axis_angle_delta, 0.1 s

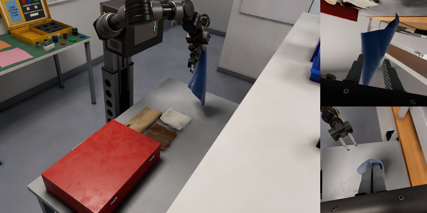R 496 29 413, 10 60 -79, 97 11 20, 2. L 407 188 176, 50 -86 -9, 86 51 0, 36. Base. Camera 1027 -1113 941, -45 66 -60, 80 60 7

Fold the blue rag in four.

right position: 0.1 0.1 0.4; rotation: -0.58 -0.51 0.64 7.8; gripper: 0.0
left position: 0.0 0.0 0.0
base: 0.0 0.0 0.0
